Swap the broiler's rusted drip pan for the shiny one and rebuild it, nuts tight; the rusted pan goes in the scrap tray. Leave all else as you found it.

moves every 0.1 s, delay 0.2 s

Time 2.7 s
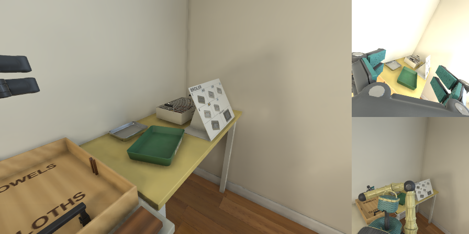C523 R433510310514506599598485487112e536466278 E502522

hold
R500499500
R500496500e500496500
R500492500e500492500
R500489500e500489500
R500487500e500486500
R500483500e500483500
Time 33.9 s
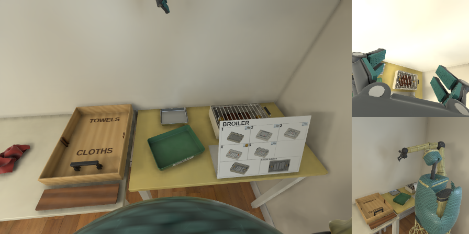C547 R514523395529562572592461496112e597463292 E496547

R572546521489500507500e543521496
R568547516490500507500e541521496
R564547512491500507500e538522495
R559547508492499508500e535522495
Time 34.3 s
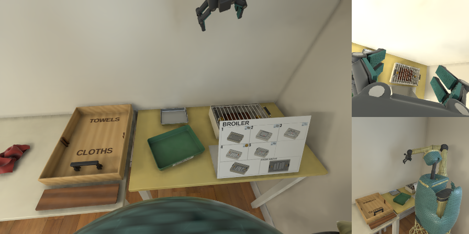C547 R546542407522577559595470503112e617472291 E496547

R554547505493499508500e533522494
R550545502494500507500e530521495
R545543500495500507500e527520495
R539540498496500507500e524519494
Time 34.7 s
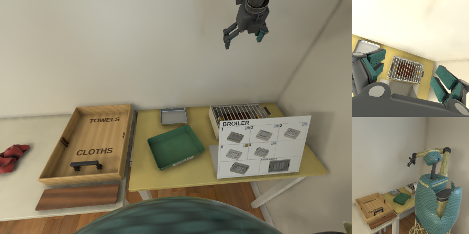C547 R572562411512586550598482507112e633482289 E496547

R534537496497500506500e521518495
R529532496497500505500e518516496
R525528496497500504500e515513496
R520524496498500503500e512511497
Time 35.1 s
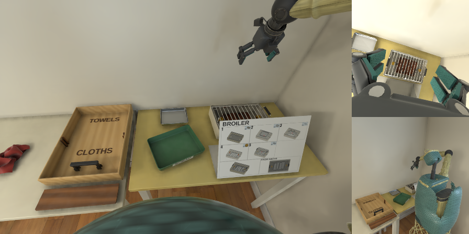C547 R590580411503590544599493508112e644490286 E496547

R514519496499501503500e510509497
R510513496499501502500e507506498
R506508497e504504498
R502503499e501501499
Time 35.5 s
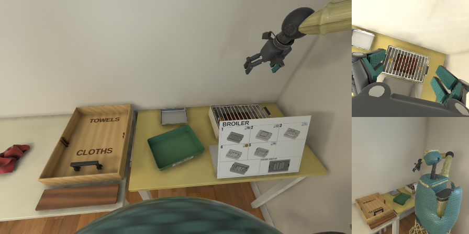C547 R599591409498591541600499508112e649496285 E496547

R499500500500500500500
hold
hold
hold
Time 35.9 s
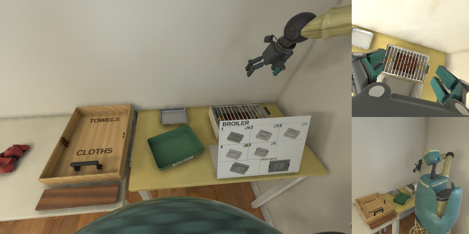C547 R601593409497591541600500508112e651497284 E496547

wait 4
R499514499500500500496
R499530499500500500490
R499543500
R500549501500500500494
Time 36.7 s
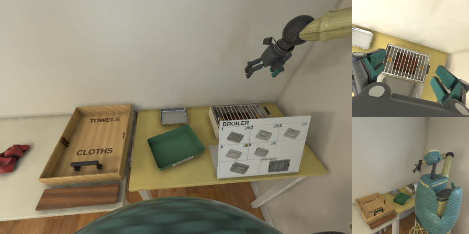C547 R601597409497591540600500508106e651497285 E496547

R500553499
R499554499501500500494e491508526
R499553499
R499552499500500500494
